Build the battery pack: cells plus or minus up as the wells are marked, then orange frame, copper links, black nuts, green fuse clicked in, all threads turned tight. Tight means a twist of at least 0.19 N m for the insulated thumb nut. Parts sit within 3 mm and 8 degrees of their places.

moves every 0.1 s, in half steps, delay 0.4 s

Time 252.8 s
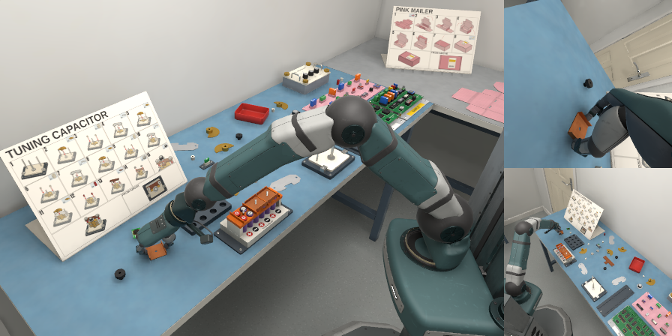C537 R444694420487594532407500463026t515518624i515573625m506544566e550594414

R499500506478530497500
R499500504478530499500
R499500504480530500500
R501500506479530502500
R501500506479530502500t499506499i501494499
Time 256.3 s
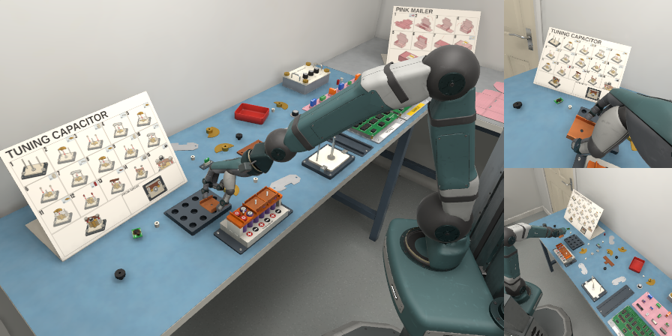C537 R483666437466589468430499572026t515518624i515573625m506544566e590569417

Rt499506500
R503502503
hold
hold
R505500495500498498500t501508499i501493499
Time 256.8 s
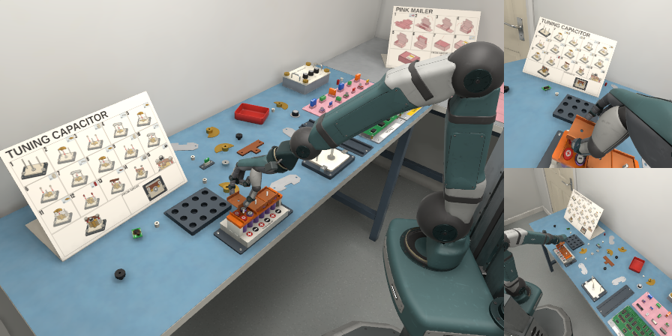C537 R497668443469591473432499574026t515518624i515573625m506544566e600567416

R510504492499498496500t501510498i501491498m500500499
R515510489t501511498i501490498m500500498
R515516489498500498500m500500497
R508516493498500498500
R502514498
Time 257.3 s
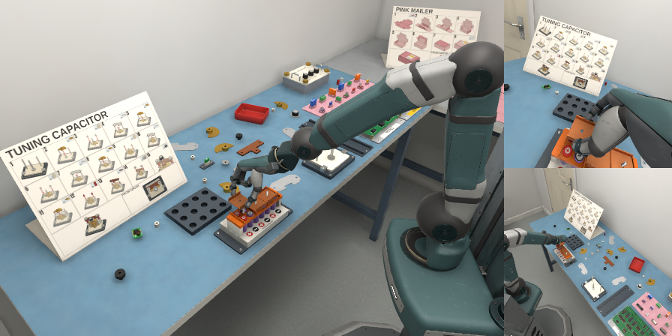C537 R498668443470591473432499573026t514518625i515573625m506544566e601567416

R500510500
R500506500
hold
hold
Rt502515497i502485497
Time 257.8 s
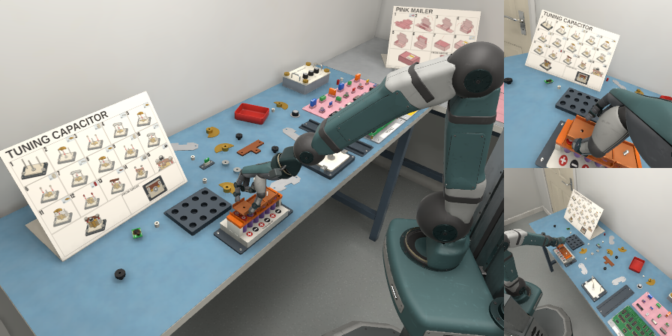C537 R500672441472592472432501573025t514519624i515573625m506544563e601567416

R500504498t502518496i502482496
R500502500
R500498502m500501500
hold
hold
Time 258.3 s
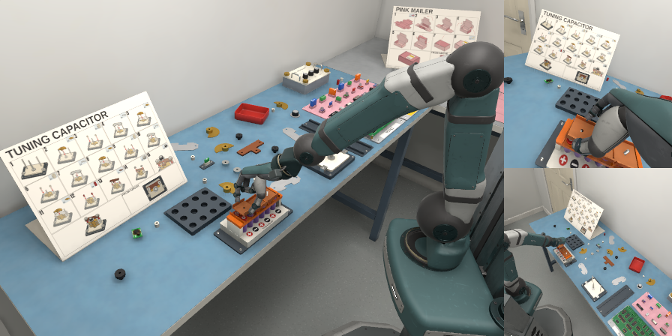C537 R500673441471592472432501573025t515519624i515573625m506544563e600567416

R502500500
R502502500
R500504500
R500504500
R500504500
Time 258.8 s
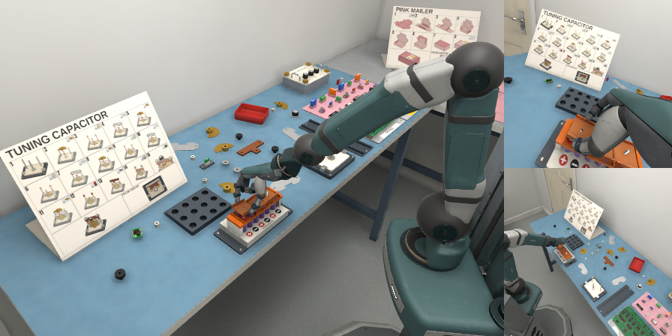C537 R500673441472592472432501573025t515519624i514573625m506545563e600567416

hold
R500502500
R500502500
R500504500
hold
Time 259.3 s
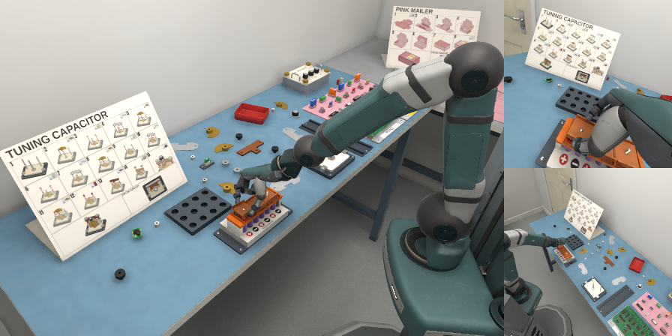C537 R500674441472592472432501573025t516519624i514573625m506545563e599567416

R500502500t499517497i503482496
R500502500
R500504500
hold
R502502500
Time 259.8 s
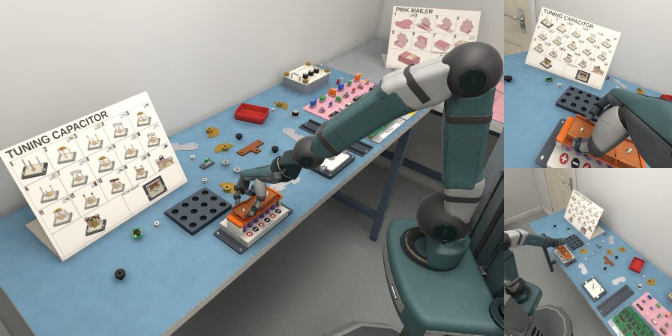C537 R500675441472592472432502573025t516519624i514573625m506545563e599567416

R502504500t502518496
R500504500
R500504500
hold
R500502500
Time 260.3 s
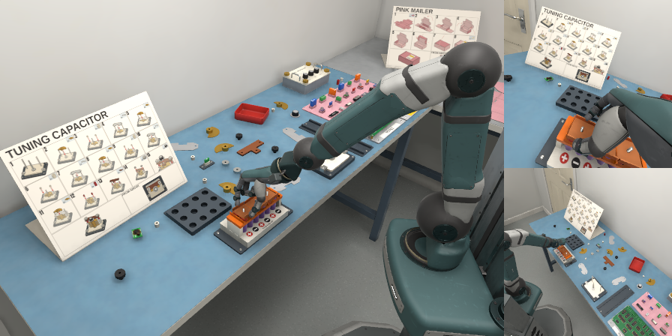C537 R500675441471592472432501573025t514519624i516572625m506545563e598568417

R500504500
R500504500
R500504500
hold
R500504500
